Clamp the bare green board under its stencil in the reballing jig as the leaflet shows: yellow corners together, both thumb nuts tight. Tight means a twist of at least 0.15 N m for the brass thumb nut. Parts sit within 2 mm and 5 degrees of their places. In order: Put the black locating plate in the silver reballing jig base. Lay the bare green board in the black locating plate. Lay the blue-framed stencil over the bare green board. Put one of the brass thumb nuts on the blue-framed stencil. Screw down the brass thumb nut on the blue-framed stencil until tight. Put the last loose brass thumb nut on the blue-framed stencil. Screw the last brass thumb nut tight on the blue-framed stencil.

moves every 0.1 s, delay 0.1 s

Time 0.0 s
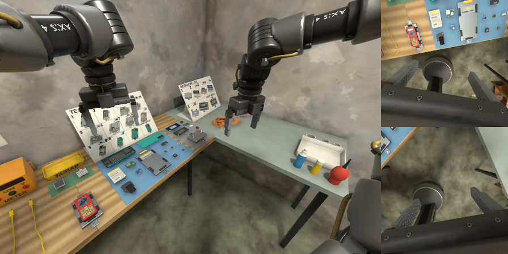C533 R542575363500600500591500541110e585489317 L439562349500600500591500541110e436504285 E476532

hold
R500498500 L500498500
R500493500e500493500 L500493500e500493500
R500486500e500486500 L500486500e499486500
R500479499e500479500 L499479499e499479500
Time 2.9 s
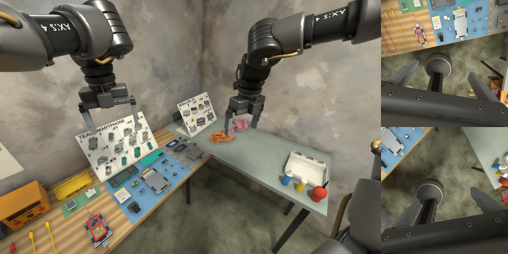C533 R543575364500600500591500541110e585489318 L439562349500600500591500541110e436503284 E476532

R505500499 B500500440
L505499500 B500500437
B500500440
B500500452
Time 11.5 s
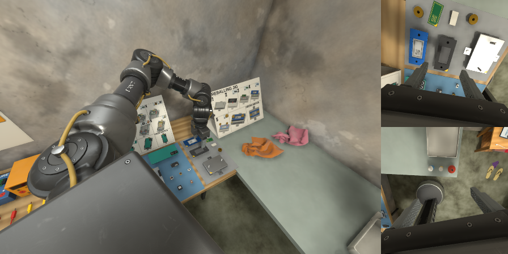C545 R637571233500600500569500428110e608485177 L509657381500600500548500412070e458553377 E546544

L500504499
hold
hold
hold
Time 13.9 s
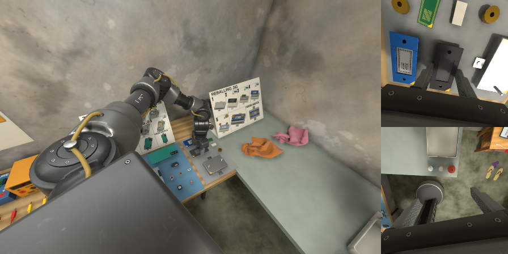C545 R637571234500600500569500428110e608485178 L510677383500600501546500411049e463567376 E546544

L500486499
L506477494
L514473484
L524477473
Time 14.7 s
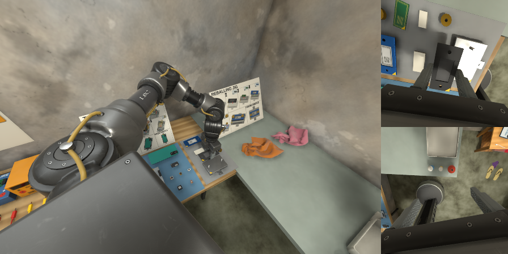C545 R637571234500600500569500428110e608485178 L523666368500600501546501411049e472562375 E546544

L519502478
L511502487
L505503494
hold
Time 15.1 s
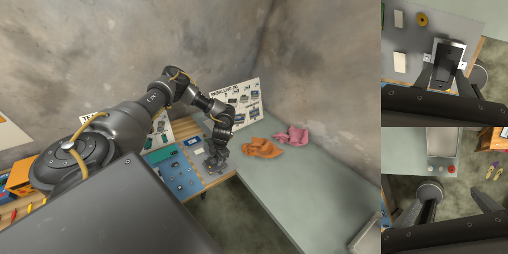C545 R637571234500600500569500428110e608485178 L531667360500600501546501411049e481565373 E546544

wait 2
L499500500
L499501500
L499502501
L500504501
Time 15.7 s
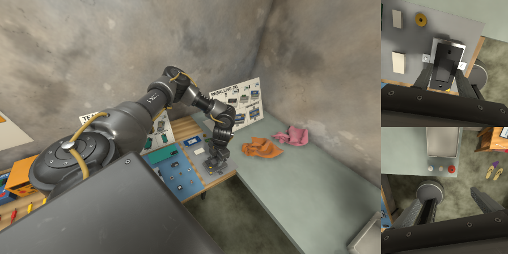C545 R637571234500600500569500428110e608485178 L531668360500600501546500411049e481565373 E546544

L500505500
L500505499
L500505500
L500505500
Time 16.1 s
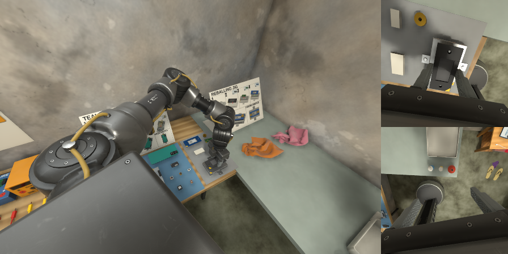C545 R637571234500600500569500428110e608485178 L531669360500600501546500411049e481566373 E546544

L500505500
L500505500
L500505500
L500505500
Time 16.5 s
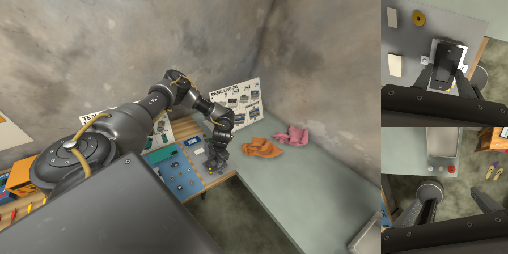C545 R637571234500600500569500428110e608485178 L531672360500600501546500411049e482568372 E546544

L499505500
L499505500e504500499
L500505500e504500499
hold
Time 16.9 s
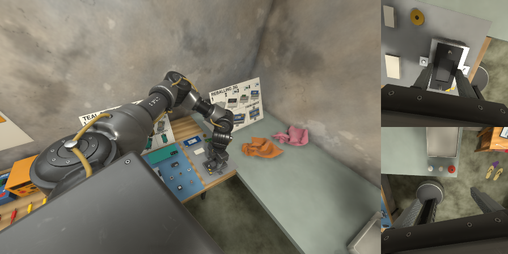C545 R637571234500600500569500428110e608485178 L530674360500600501546500411049e482569372 E546544

hold
hold
L500501500500500500514
L500501500500500501513
hold
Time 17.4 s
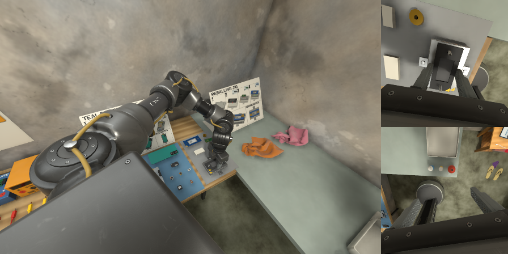C545 R637571234500600500569500428110e608485178 L531674360500600501546500411049e483569372 E546544

L500500500
hold
hold
hold
hold
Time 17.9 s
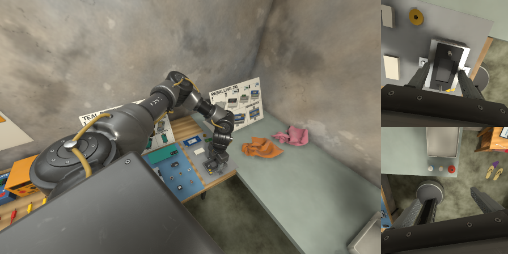C545 R637571234500600500569500428110e608485178 L531674360499600501546501411062e483569372 E546544

hold
L500489501
L499479505
L498477521500502499500
L495483538499503499500
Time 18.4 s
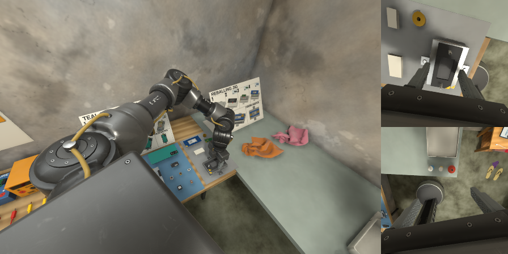C545 R637571234500600500569500428110e608485177 L531671360499600501546501411062e482566372 E546544

L494491552499504500500
L494497557500505500500
L494500559500505500500e502496500
L495500559500505500500
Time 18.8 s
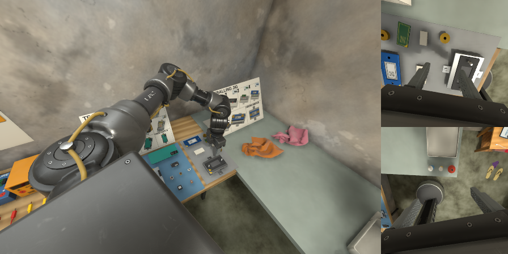C545 R637571234500600500569500428110e609485177 L529666379500600500541500409062e478563374 E546544

L496502556500505499500
L495506550501504499500
L496512535501503500500
L498515518501502500500
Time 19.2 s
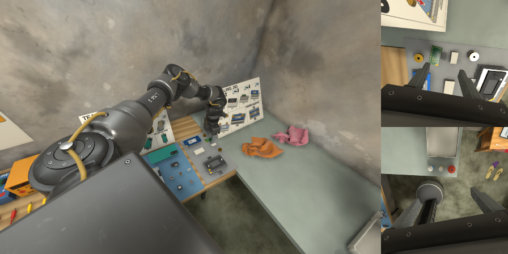C545 R637570234500600500569500428110e608485178 L527667401501600499535499406062e482564373 E546544

L500511506
L500505501
hold
hold
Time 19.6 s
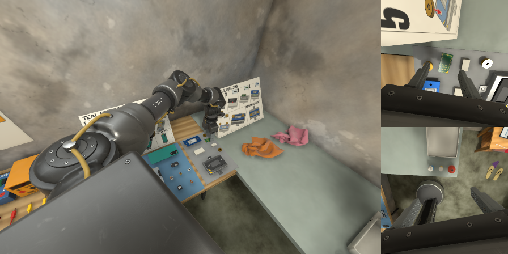C545 R637570234500600500569500428110e608485177 L526671406501600500534499406062e485568371 E546544

hold
L502502500500500500475
L504504500
L504506500500501501500
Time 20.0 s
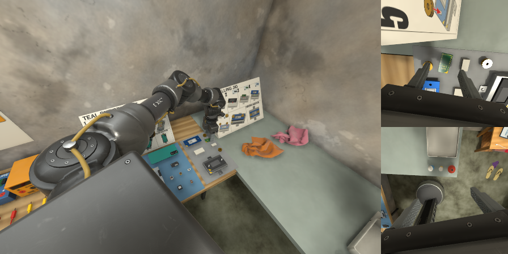C545 R637570234500600500569500428110e608485178 L526671406501600500534500406057e486568371 E546544

L503507501
L502509501
L502510500
L501513501
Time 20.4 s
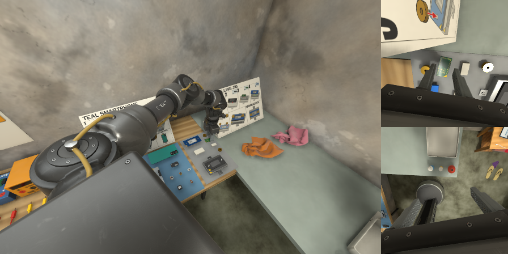C545 R637570234500600500569500428110e608485178 L528675406500600500533500406037e490572369 E546544

L500514500
L500509500
L500503500
hold
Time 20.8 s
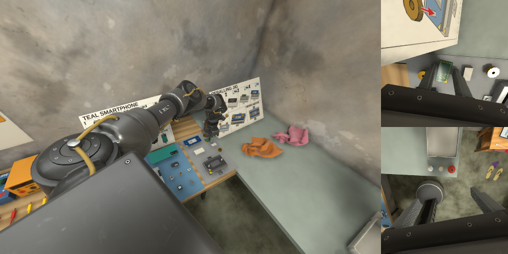C545 R637570234500600500569500428110e608485177 L528679406500600500533500406037e491576367 E546544

hold
hold
L500500500500501500483
hold
hold
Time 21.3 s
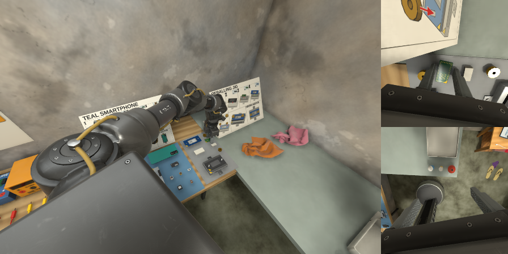C545 R637570234500600500569500428110e608485178 L528679406500600500532500405035e492576367 E546544

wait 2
L500500500500500500493
L500495500
L500486500
L500475495500499500500
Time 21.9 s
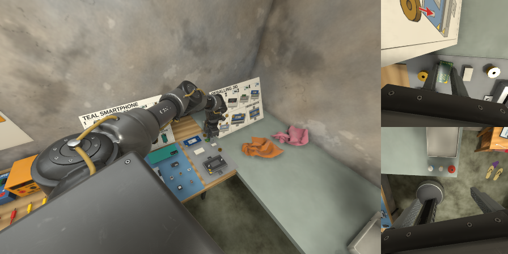C545 R637570234500600500569500428110e608485178 L528679406500600500532500405027e491575367 E546544

L500467487500497500500
L502470473500496500500
L503481459500496500500
L503493449499495500500
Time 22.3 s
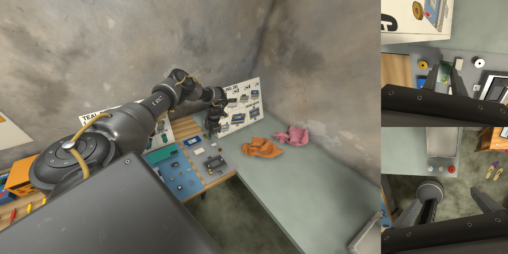C545 R637570234500600500569500428110e608485178 L529667399500600501536501407027e482564373 E546544

L504498446499495500500
L504500447499495500500
L504501446500495500500
L504503449500495500500
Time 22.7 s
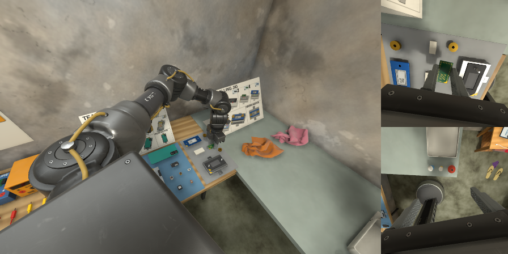C545 R637570234500600500569500428110e608485178 L530666380500600500541500409027e478564374 E546544

L504506452499496500500
L503510464499497500500
L502514481
L500514494
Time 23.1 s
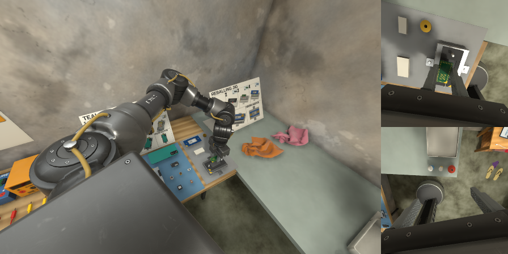C545 R637570234500600500569500428110e608485178 L531668362500600501547500412027e480568373 E546544

hold
L499502500
Le502496500
hold
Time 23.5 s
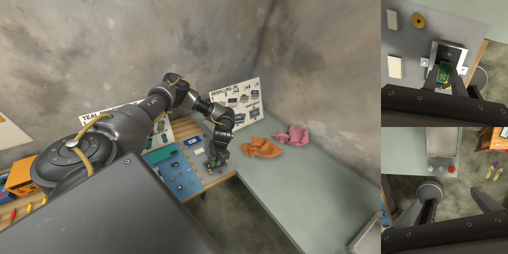C545 R637570233500600500569500428110e608485177 L532671360500600500547500412027e481570372 E546544

hold
hold
L501502501
L501504501500500501500
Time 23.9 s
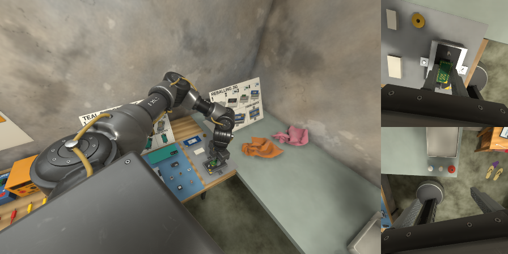C545 R637571234500600500569500428110e608485178 L531671360500600500547500412027e481570372 E546544

L501505500
L500504499
hold
L500501500
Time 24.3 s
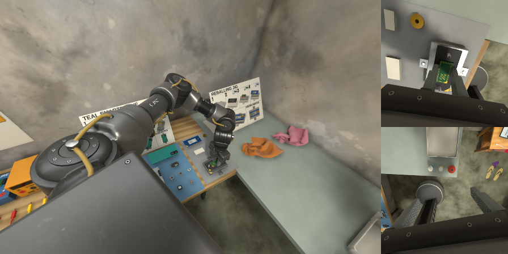C545 R637571234500600500569500428110e608485178 L532673360499600500547500412027e482571372 E546544

hold
hold
hold
L500500500500500500514
L500500500500500500513
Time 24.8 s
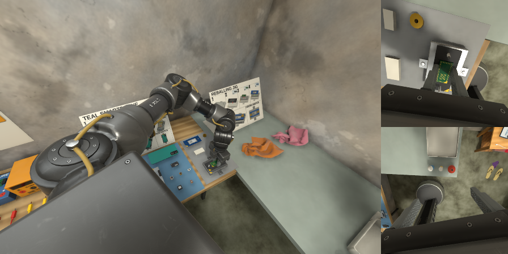C545 R637571234500600500569500428110e608485178 L532673360499600500547500412027e482571372 E546544

hold
hold
hold
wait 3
L498490502500500500526
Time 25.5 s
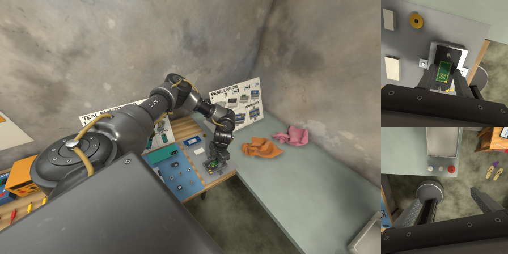C545 R637571234500600500569500428110e608485178 L532673360500600500547500412040e482571372 E546544

L495480506
L484479520
L472486534
L464494544
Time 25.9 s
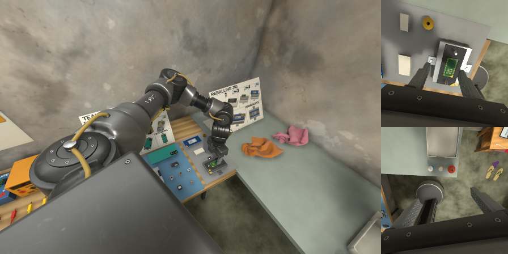C545 R637571234500600500569500428110e608485178 L528667366499600500547500412066e478567374 E546544

L463498548e463492506
L462500549e465492504
L463500547e471494503
L464501545e473497501
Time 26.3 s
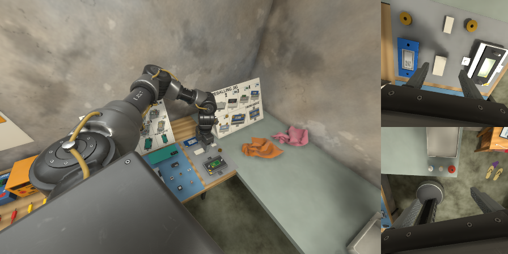C545 R638571234500600500569500428110e609485177 L513667384500600500547500412066e464564376 E546544

L467502542500499499500e479498501
L475505532
L483508521
L492506510
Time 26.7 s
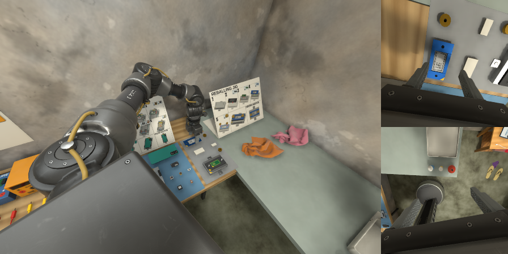C545 R637570234500600500569500428110e609485177 L501667399501600499547499412066e456563377 E546544

hold
hold
hold
hold
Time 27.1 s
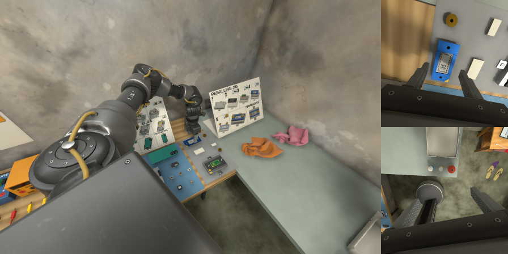C545 R637570234500600500569500428110e608485178 L500668401501600500547499412066e455564377 E546544

L500506500501500500496
L501511500
L501515500500501501500
L501515501
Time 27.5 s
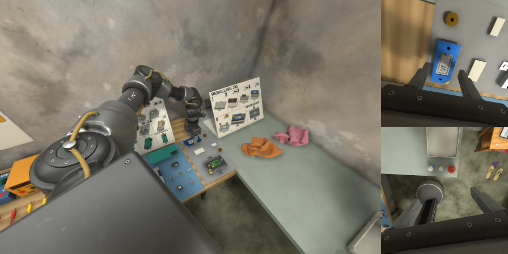C545 R637570234500600500569500428110e608485178 L500671401500600500547500412062e456565376 E546544

L500514500
L500511501
L500506500
L500502500501500500500
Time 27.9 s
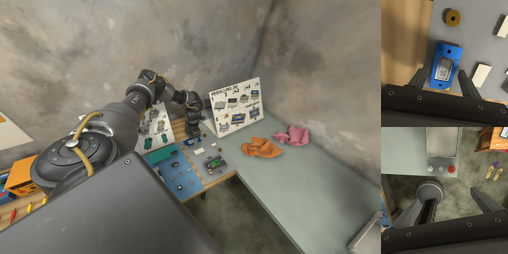C545 R637570234500600500569500428110e608485178 L500676401500600500547500412062e458569376 E546544

L500500500
hold
hold
L500500500500500500480
hold
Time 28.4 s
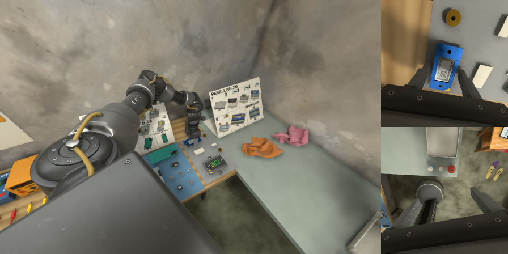C545 R637570234500600500569500428110e608485178 L500677401500600501547501412062e458570376 E546544

hold
hold
hold
hold
L500495500500500500493
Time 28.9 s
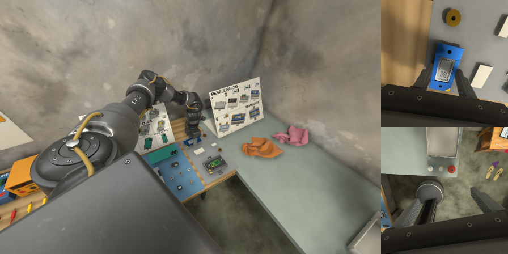C545 R637570234500600500569500428110e608485178 L500677401500600501547501412049e458570376 E546544

L500486499
L504477494
L511472484
L520476473e502485501
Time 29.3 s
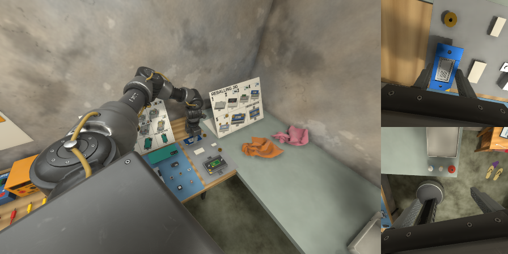C545 R637570233500600500569500428110e608485177 L501671400500600501547501412049e457567376 E546544

L526487463499500500500e513491501
L531496457
L532499456
L532500457
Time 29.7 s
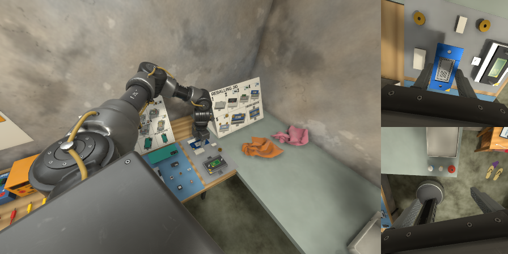C545 R637570234500600500569500428110e608485178 L512665385500600501547501412049e460563377 E546544

L532500457
L531500457
L528500460e530504494
L523500468e526503494
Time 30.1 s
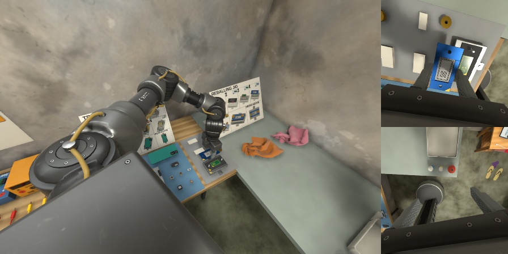C545 R637570234500600500569500428110e608485178 L524666368500600500547500412049e471565375 E546544

L518501477499500499500e521502495
L510503486
L504503494
hold
